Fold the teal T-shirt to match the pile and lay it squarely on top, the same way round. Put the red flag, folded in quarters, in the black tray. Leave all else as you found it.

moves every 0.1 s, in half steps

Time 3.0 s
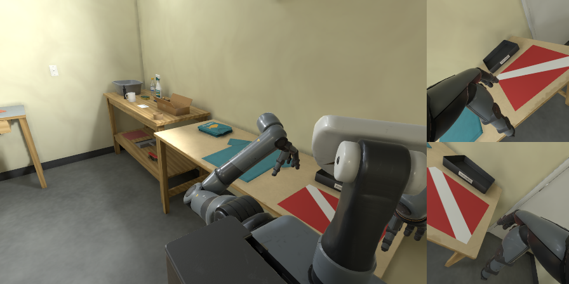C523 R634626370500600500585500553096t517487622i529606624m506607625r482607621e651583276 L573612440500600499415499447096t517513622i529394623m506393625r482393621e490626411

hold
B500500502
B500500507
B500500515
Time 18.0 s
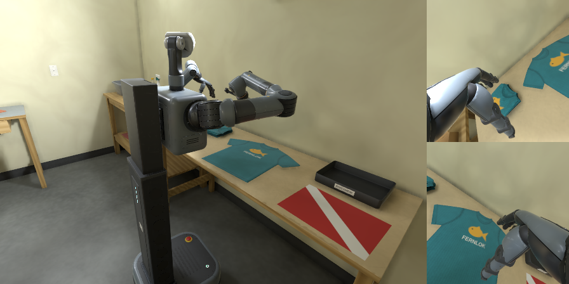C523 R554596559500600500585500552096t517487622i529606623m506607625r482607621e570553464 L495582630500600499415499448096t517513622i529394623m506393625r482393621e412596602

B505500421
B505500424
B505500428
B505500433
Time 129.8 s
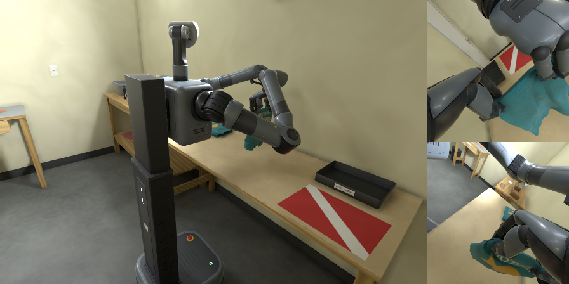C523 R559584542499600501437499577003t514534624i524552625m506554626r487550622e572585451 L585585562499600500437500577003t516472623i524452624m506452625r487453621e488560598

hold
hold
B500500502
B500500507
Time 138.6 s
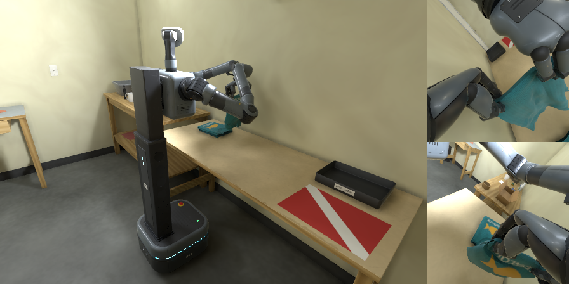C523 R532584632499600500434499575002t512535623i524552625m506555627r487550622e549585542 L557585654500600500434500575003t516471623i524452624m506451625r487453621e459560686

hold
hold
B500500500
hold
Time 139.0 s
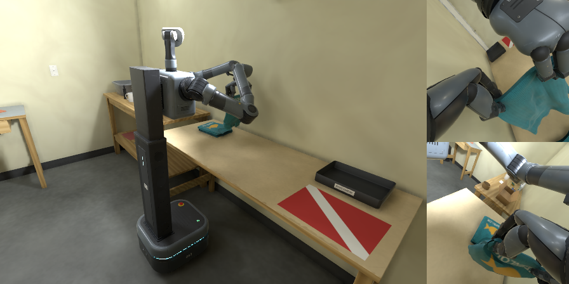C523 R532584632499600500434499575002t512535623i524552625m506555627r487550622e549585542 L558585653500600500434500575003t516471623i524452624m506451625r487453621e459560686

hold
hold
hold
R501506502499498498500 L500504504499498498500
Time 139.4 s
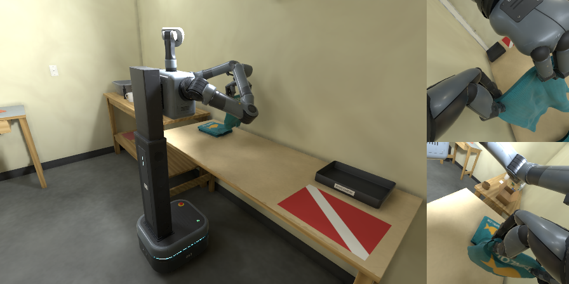C523 R532584632499600500434499575002t512535623i524552625m506555627r487550622e549585542 L558585653500600500434500575003t516471623i524452624m506451625r487453621e459560686

R500512506497496497500 L498510507499496498500
R499516509497494497500 L496516512497494497500
R500520511496494495500 L498518516496494495500
R502522510495494493500 L496518517496494495500
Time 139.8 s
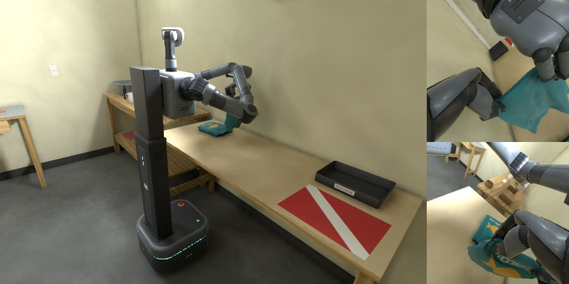C523 R532587633501600498432502573002t512535623i524552625m506555627r487550622e549585544 L557587655502600498431503573003t516471623i524452624m506451625r487453621e456563688

R502522510496492495500 L498518516496494495500
R502520510496492495500 L497518514496494495500
R501516508496494495500 L497514510497494497500
R500510506 L498512507497496499500
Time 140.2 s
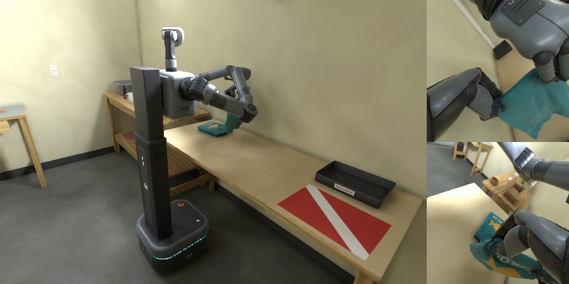C523 R533592636506600495428508569002t512535624i524552625m506555627r487550622e549584546 L557592659505600495428508569003t516471623i524452624m506451625r487453621e453566689

R501506502499498498500 L500506506499498498500
R500504500 L499502503
R500500500
hold
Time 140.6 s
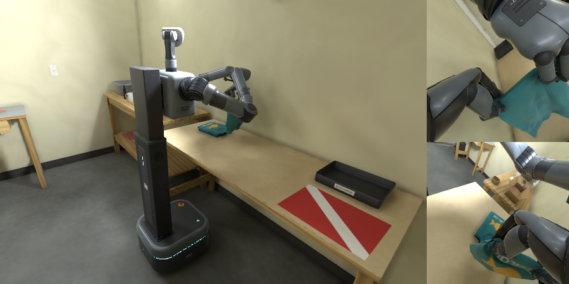C523 R533593636507600494427509568002t512535624i524552625m506555627r487550622e549585547 L557593659506600495427508568003t516471623i524452624m506451625r487453621e452567690

hold
R500500500 L500500500
hold
hold
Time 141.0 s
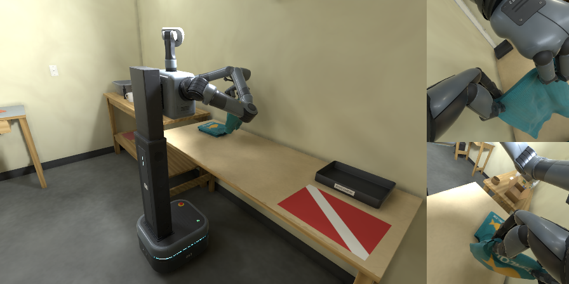C523 R533593636507600494427509568002t512535624i524552625m506555627r487550622e549585547 L557593660506600495427508568003t516471623i524452624m506451625r487453621e452567690

R495502504 L493502505
R488506509497500499500 L489506511497500499500
R482510516 L482510516
R478514520499500498500 L478512520499500496500
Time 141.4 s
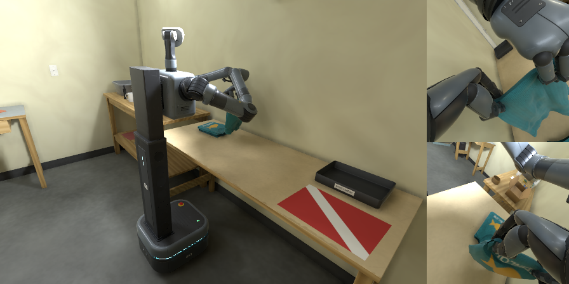C523 R531595639507600493427510568002t512535624i524552625m506555627r487550622e549585549 L554594662507600493427510568003t516471623i524452624m506451625r487453621e450568691

R476514520499500496500 L476514522
R476512520 L478514520497500499500
R478512520499500498500 L478514520497500499500
R478514520499500498500 L479514519
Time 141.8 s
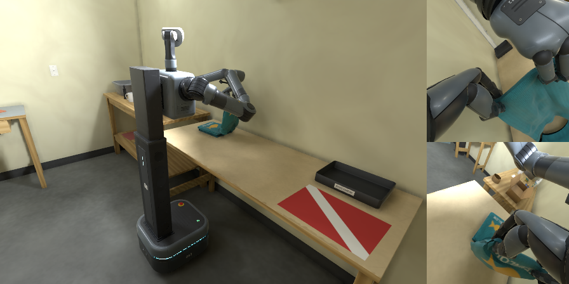C523 R526598643509599492427512567002t512535624i524552625m506555627r487550622e548585553 L549598667509599492427512567003t516471623i524452624m506451626r487453621e443571693

R478514520497500497500 L478514521497502499500
R478514520 L478514520497500497500
R478514520499500498500 L478514520
R477514518499500496500 L478514520497500499500
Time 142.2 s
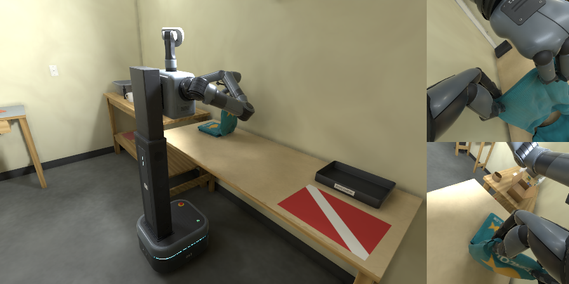C523 R521601647510599490427514567002t512535624i524552625m506555627r487550622e547586558 L545601671510599491427514567003t516471623i524452624m506451626r487453621e437574695

R477514518 L478514520497502497500
R478516520499500496500 L478516520
R478516520497500497500 L479516519497500497500e472504507
R479516519497500497500 L478516520497500497500
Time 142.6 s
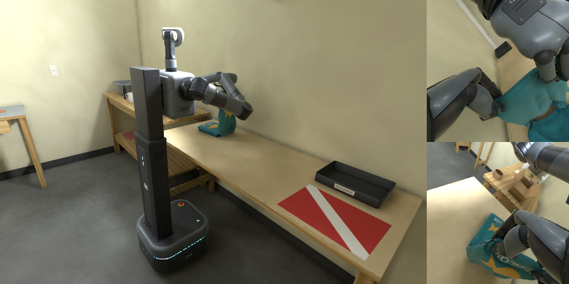C523 R516605652513598488428518567002t512535624i524552625m506555627r487550622e545586563 L540605675513598488428518567003t516471623i524451624m506451626r487453621e432576696

R478516520 L478516520
R479516517499502496500 L479516519497500499500
R480514514 L482514516497500497500
R484510515499500498500 L484512515
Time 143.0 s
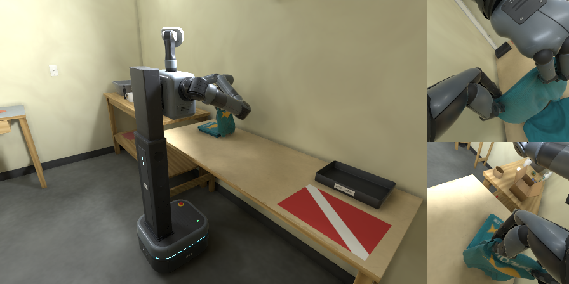C523 R512609656515598486428520567002t512535624i524552625m506555627r487550622e544587567 L536608679515598487428520567003t516471623i524451624m506451626r487453621e426577697

R489508511 L489508511499500498500
R491506506499500498500 L493506505
R496502501 L496502501
hold
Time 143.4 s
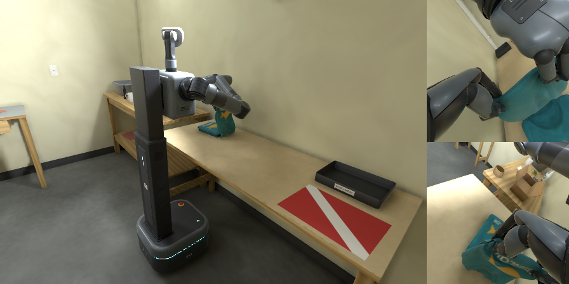C523 R510610657515598486428521567002t512535624i524552625m506555627r487550622e543587569 L534609681515598486428521566003t516471623i524451624m506451626r487453621e424578697

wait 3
L500500500
hold
hold
R497504503 L497504503
R492508507497500499500 L492508507497500499500
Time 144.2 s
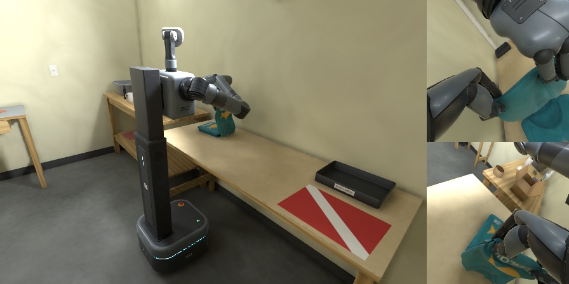C523 R510610657515598486428521567002t512535624i524552625m506555627r487550622e543587569 L534609681515598486428520567003t516471623i524451624m506451626r487453621e424578697

R485514512497500497500 L485514512497500497500
R481518516499500496500 L481520516497500497500
R479522517499500496500 L479520519497500497500
R479522517497500497500 L479520519497500497500
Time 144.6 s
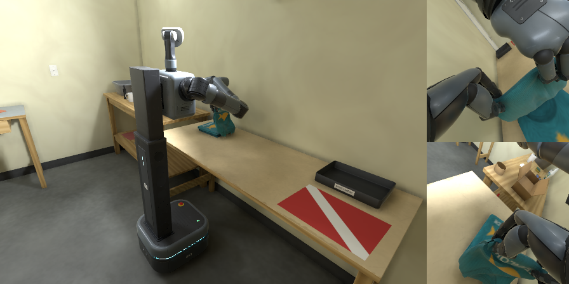C523 R506615661518597484429524566002t512535624i524552625m506555627r487550622e541587573 L530614685518597484429524566003t516470623i524451624m506451626r487453621e420580696

R479522517497500497500 L481522518497502497500
R479520519499500496500 L481522518498502494500
R479522519498500494500 L479522519496500495500
R479522517496500495500 L479522517
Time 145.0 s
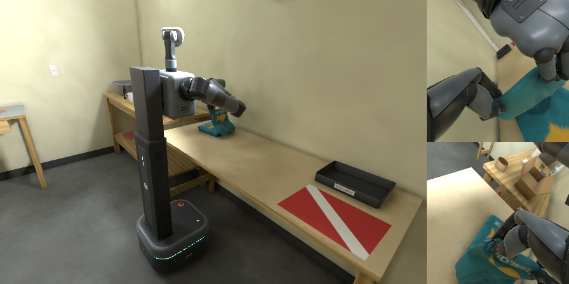C523 R502620665521596481430528565002t512535624i524551625m506555627r487550622e538587578 L526619689521596481430528565003t516470623i524451624m506451626r487453621e416583696

R481522516497500497500 L479522519497500497500
R481520518497500497500 L479522519
R479522519 L481522516497500497500
R479522517499500496500 L481522516497500497500
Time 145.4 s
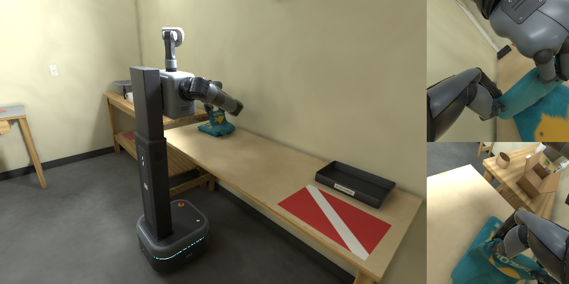C523 R498624669522595479430531565002t512535624i524551625m506555627r487550622e534587583 L522623692523595479430531565003t516470623i524451624m506451626r487453621e412585695

R479522517498500494500 L479522519497500497500
R479520519 L479522519497500497500
R481520518497500497500 L481520518496500495500
R481522516496500495500 L481522518
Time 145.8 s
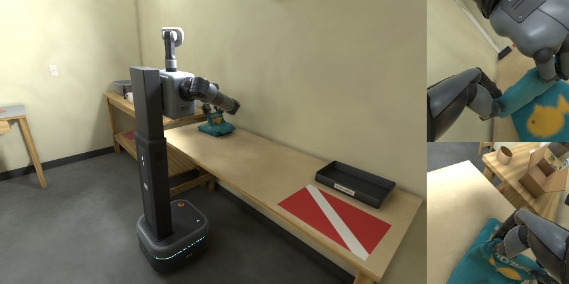C523 R494628673525594477431534564002t512535624i524551625m506555627r487550622e530587588 L517628696526594477431535564003t516470623i524451624m506451626r487453621e409587694

R479522517 L481522516497502497500
R479522517499500496500 L479524517496502495500e490504497
R481522516496500495500 L481522516496500495500
R481522518496500495500 L479522519497500497500
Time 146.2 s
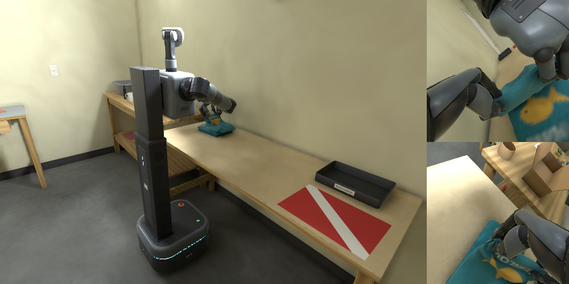C523 R489634677528592473432539563002t512535624i524551625m506555627r487550622e525587593 L513633700529592474433539563003t516470623i524451624m506451626r487453621e407589693

R479522519499500496500 L481522518497500497500
R479522517499500496500 L481522518497500497500
R481522516496500495500 L481522518497500497500
R479522517496500495500e475486523 L481524516497500497500
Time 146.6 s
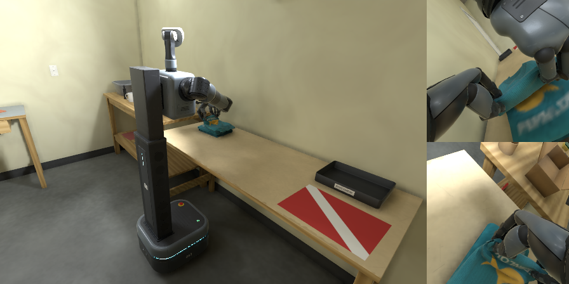C523 R486639681531591471434542562002t512535624i524551625m506555627r487550622e519586598 L509638704531591472433542562003t516470623i524451624m506451626r487453621e406591691

R479522517497500497500e479478523 L479524517496500495500
R481522516499500496500e480474525 L479522519496500495500
R482520516499500496500e479478523 L482520516497500497500
R484518513499500496500e478482520 L485518512
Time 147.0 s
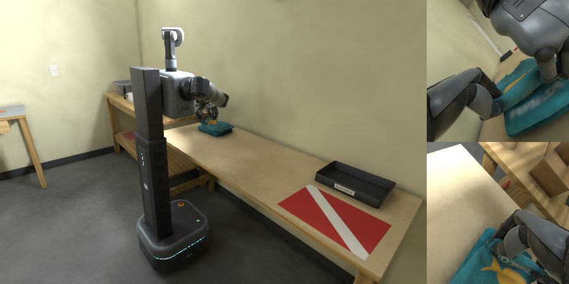C523 R481643684534589469435546560002t512535624i524551625m506555627r487550622e514581604 L505643708534589469435546560003t516470623i524451624m506451626r487453621e406593690

R489512511e482486516 L489514511499500498500
R492508507499500498500e487488511 L492508507
R495506504e494492507 L495506504
hold
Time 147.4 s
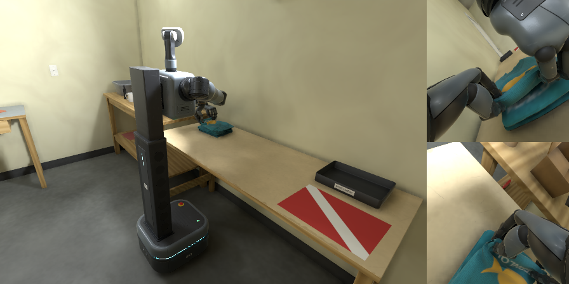C523 R479646686535588468435547560002t512535624i524551625m506555627r487550622e511578607 L503645709534589469435547560003t516470623i524451624m506451626r487453621e406593690

hold
hold
R501502497 L502502499
R503504497e504494500 L501504497
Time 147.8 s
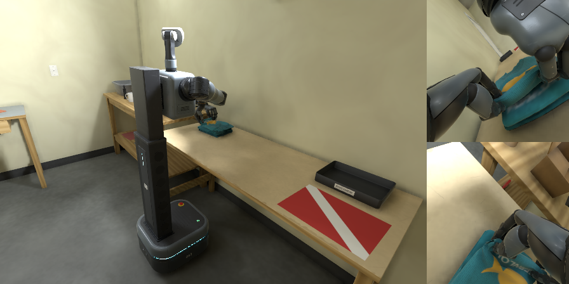C523 R480646686535588468435547560002t512535624i524551625m506555627r487550622e511578606 L503645709534589469435546560003t516470623i524451624m506451626r487453621e406593690

Re504492500 L501504497
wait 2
R500500500
Rt510538482i498480490m500484492 Lt505465485i498521489r500499500
Rt508527489i499490495m500492495r500505500 Lt504474491i499511495m500503496r499493501
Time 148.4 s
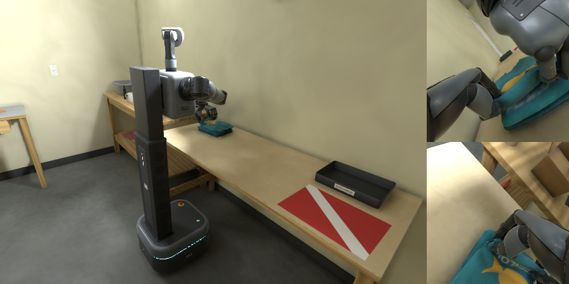C523 R480646686535588469435547560002t512534624i524551625m506555627r487550622e512577607 L503646709534589469435546560003t515470623i524451624m506450626r487452621e406593690

Rt506503498i501510500m500509498r499513500 Lt502495499i501490501m500485501r498482501
Rt505485500i502523500m500517499r498521500 Lt501512501i502476501m500479500r498474500
Rt505481500i502520500m500515498r498522500 Lt501516501i502475499m500476500r498478500
Rt503479500i502519499m500515499r499513499 Lt501517501i502480498m500484498r499489499
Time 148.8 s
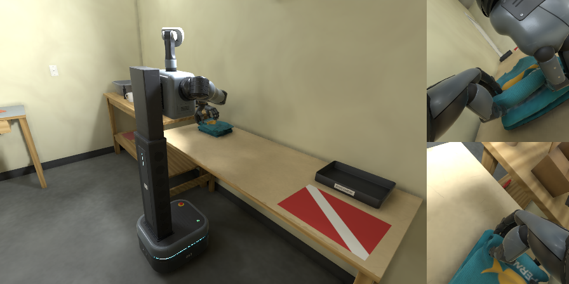C523 R480646686535588468435547560033t517521624i526572625m506571625r485573622e512577607 L503646709534589469435546560036t517480624i526428625m506427626r485426622e406593690

Rt500491500i501507500m500508500r499506499 Lt500506500i501492499m500493499r500495499
Rt499499500i500502500m500504500 Li500499500m500499499
Lt500498500
hold
Rt500501500
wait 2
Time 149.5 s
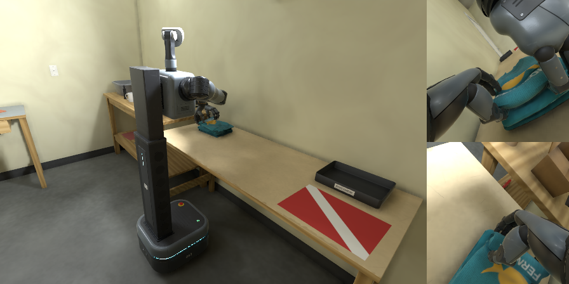C523 R480646686535588468435547560042t517518623i526576625m506576624r485576621e512577607 L503646709534589469435546560042t517482624i526424624m506424624r485424621e406593690

R498494501501500502500 L498494501
R496488501e504486505 L497488503
R495482504501500502500e505478507 L493482505501500502500
R493478505501500504500e507476506 L493476505501500504500
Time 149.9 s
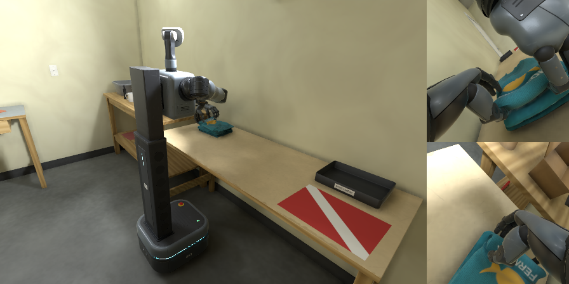C523 R479644687534589469435546560042t517518623i526576625m506576624r485576621e512574607 L503644710534589469435546560042t517482624i526424624m506424624r485424621e405592690

R493472505e509470505 L492470507503500503500
R495468504503500503500e514464503 L494466507503500503500
R498462501508500510500 L491462506508500510500
R505458496514502514500 L493458505512500515500
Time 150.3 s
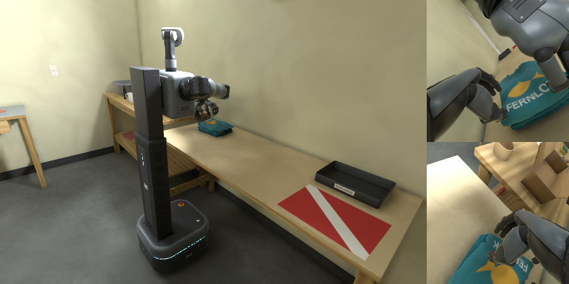C523 R478636688529592474433539563042t517518623i526576625m506576624r485576621e516568607 L500635712528592474432539563042t517482624i526424624m506424624r485424621e402588692

R518460484513508512500 L493460505511496513500
R528464474510512509500 L491464506507492508500
R534470467507514508500 L488470509505492507500
R541476462509516505500 L485474510503490507500
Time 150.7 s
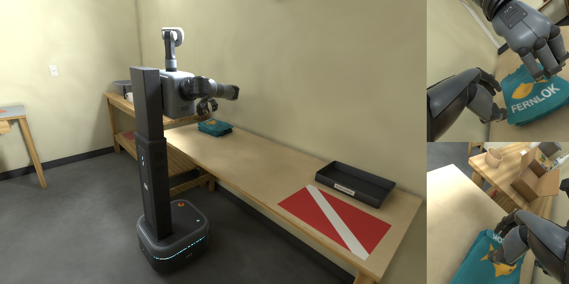C523 R484628682521596479437529572042t517518623i526576625m506576624r485576621e530568598 L498628714523595480427530561042t517482624i526424624m506424624r485424621e398583694

R544478459509518505500e556512441 L485478510502490506500
R546476458507518506500 L487478510504490505500
R548478458506518504500 L488478509504490505500
R546478458506518504500 L487478510504490505500
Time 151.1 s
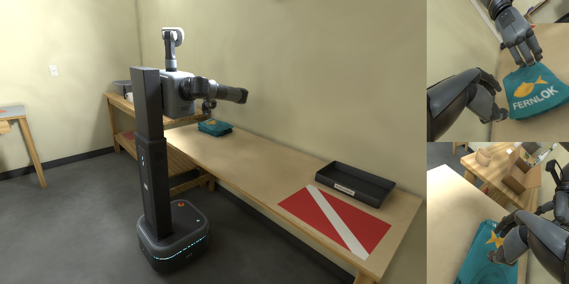C523 R494623673515598483447522582042t517518623i526576625m506576624r485576621e542569584 L495623716520597485421525555042t517482624i526424624m506424624r485424621e393579695

R543480457506516504500 L487478510504490505500e480470504
R544478459508516503500 L486478508503490507500e482472503
R546478458509518505500 L487478510503490507500e486478501
R546478458507518506500 L487478510502490506500
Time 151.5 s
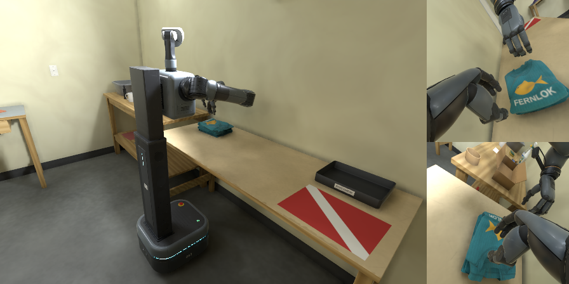C523 R504619663509599488457514589042t517518623i526576625m506576624r485576621e549570569 L492618719517598489415520550042t517482624i526424624m506424624r485424621e389573695

R546478458506516504500 L487478510504490505500
R544480459506516504500 L487478510504492505500
R542478460506518504500 L487478510504490505500
R544478459508518503500 L487478510505490507500
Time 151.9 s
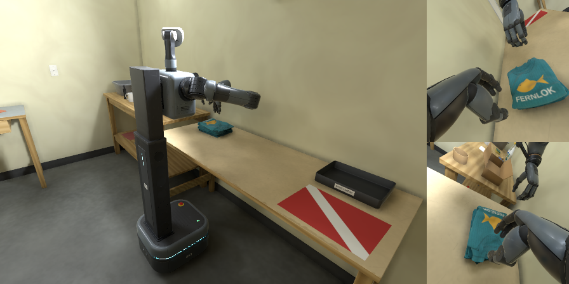C523 R512614655505600492468509594042t517518623i526576625m506576624r485576621e554569554 L489614721514599492412516544042t517482624i526424624m506424624r485424621e386568695

R546480458509516505500 L487478510503490507500
R544480459507516506500 L488478507502490506500
R539482463506514504500 L488482509504492505500
R531484470505512502500 L490486508503494503500
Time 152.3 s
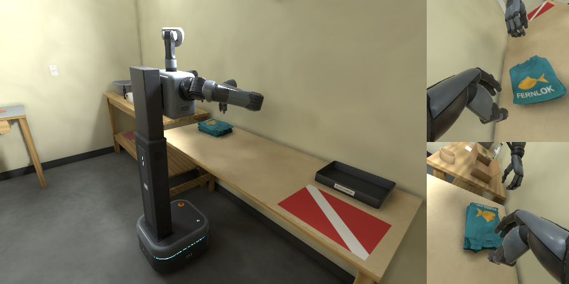C523 R521610647501600498479502598042t517518623i526576625m506576624r485576621e554567538 L486610723510599496408510538042t517482624i526424624m506424624r485424621e383564695

R524488478503510501500 L493488505501494504500
R516492485501506502500 L495492504
hold
hold
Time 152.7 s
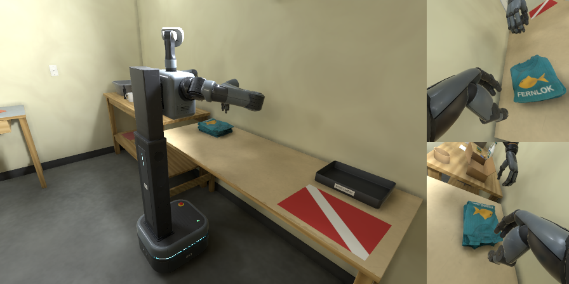C523 R525608643500600500484500599042t517518623i526576625m506576624r485576621e554565533 L485608724508600497407509536042t517482624i526424624m506424624r485424621e383562694

R500500500500500500500
R500500500
B499500499
B494500491
B484500475
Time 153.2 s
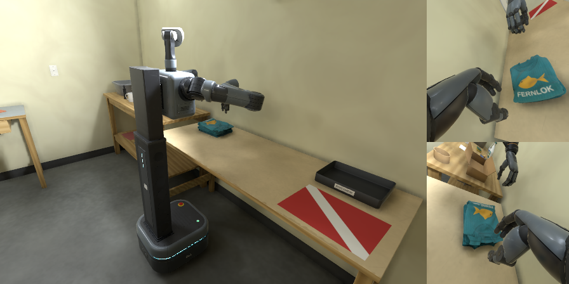C523 R525608643500600500484500599042t517518623i526576625m506576624r485576621e553566531 L485608724508600497407509536042t517482624i526424624m506424624r485424621e383562694

R499498496 B474501456
R496496491 L498494490 B466502442
R498496490 B460503435
B458503435
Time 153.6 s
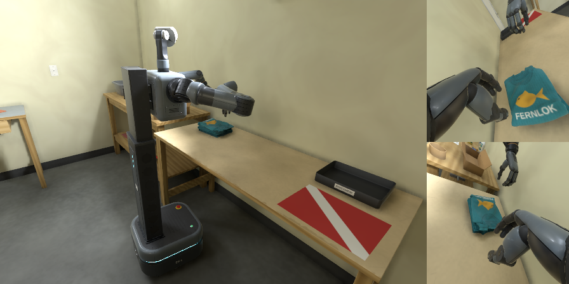C523 R524608618500600500501500600042t517518623i526576625m506576624r485576621e533565504 L498608704507600495414509551042t517482624i526424624m506424624r485424621e391562692

B460502438
B466502448
B473501459
B483501475
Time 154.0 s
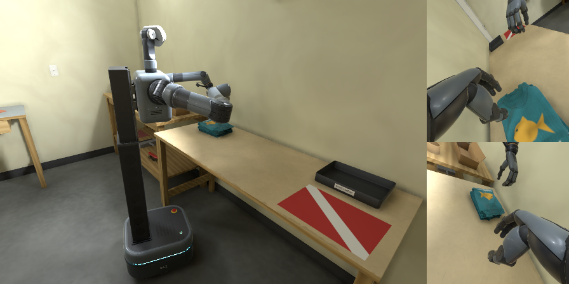C523 R516608593500600500517500598042t517518623i526576625m506576624r485576621e508565479 L506608682507600494424509565042t517482624i526424624m506424624r485424621e400562689

R503502503 L503502503 B494500491
R502502506 L500504506 B500500496
B501500490
B500500479
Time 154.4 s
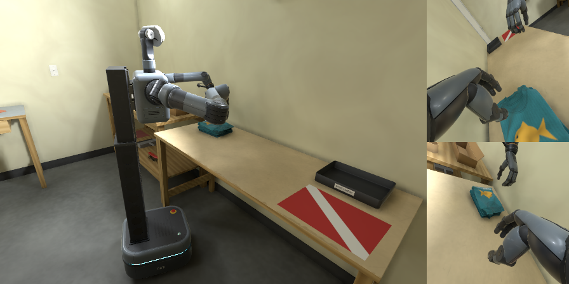C523 R516608590500600500520500598042t517518623i526576625m506576624r485576621e504566476 L508608680506600494426509566042t517482624i526424624m506424624r485424621e401562688

L500496496 B500500468
R500498494 B500500461
R502500495 L502498495 B500500454
B500500449
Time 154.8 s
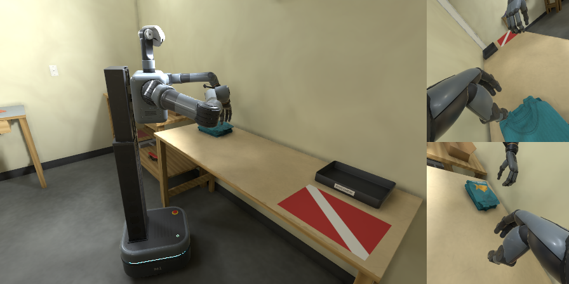C523 R519608577500600500531500595042t517518623i526576625m506576624r485576621e494565465 L521608666506600493434509574042t517482624i526424624m506424624r485424621e416562688

B500500444
L500500500 B500500439
B500500433
L500498496 B500500429
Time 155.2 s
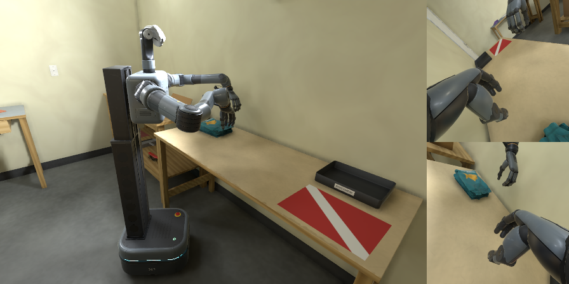C523 R521608555500600500548500588042t517518623i526576625m506576624r485576621e476565450 L539608643504600492449509585042t517482624i526424624m506424624r485424621e440562683

R501500497 B500500425
B500500422
B500500419
B500500417
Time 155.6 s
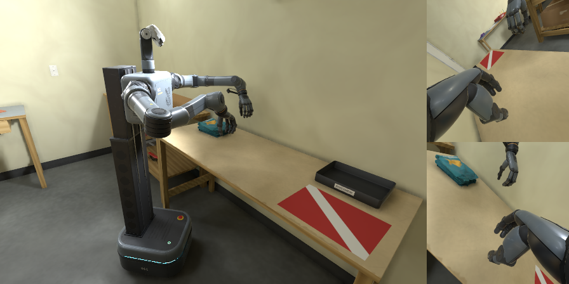C523 R517608528500600500567500574042t517518623i526576625m506576624r485576621e449565436 L556608609502600492470509595042t517482624i526424624m506424624r485424621e469562671

B500500417
R497500499500502500500 B500500418
B500500419
B500500421
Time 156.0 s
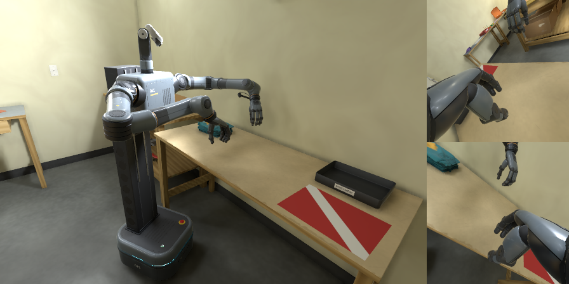C523 R506608500500600500584500554042t517518623i526576625m506576624r485576621e417565429 L564608569500600491495509599042t517482624i526424624m506424624r485424621e495562651

B500500423
B500500426
B500500430
B500500436
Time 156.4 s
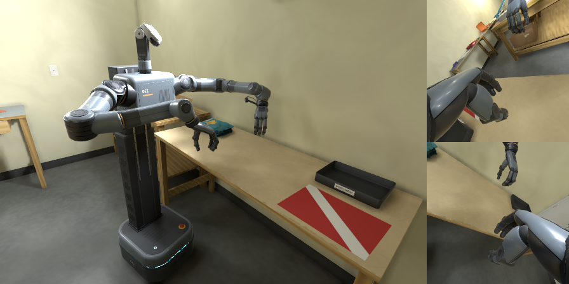C523 R490608478500600500594500534042t517518623i526576625m506576624r485576621e387565429 L562608532498600492517509598042t517482624i526424624m506424624r485424621e514562628

R501498502 B500500441
B500501446
L501500502 B500501453
L501500502 B500501460
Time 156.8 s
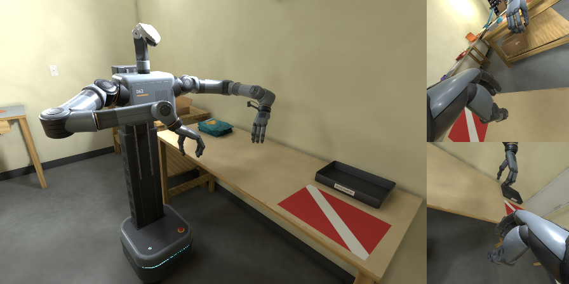C523 R478608466500600500598500519042t517518623i526576625m506576624r485576621e366565434 L557608509497600492532509594042t517482624i526424624m506424624r485424621e524562609

R501500502 B500501468
L501500504 B500501475
R501500502500498500500 B500501483
R503500501 L501500504 B500501491
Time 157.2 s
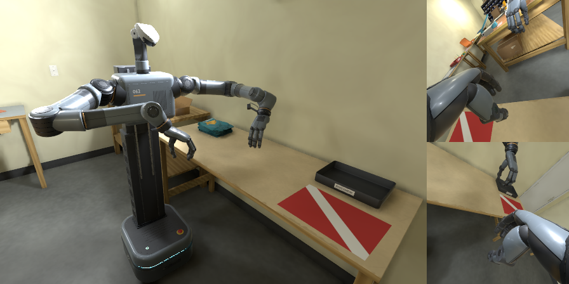C523 R468608460500600500599500510042t517518623i526576625m506576624r485576621e356566437 L551608495496600492541509591042t517482624i526424624m506424624r485424621e528562599

B501501497
B505501500
B511501500
B516501499
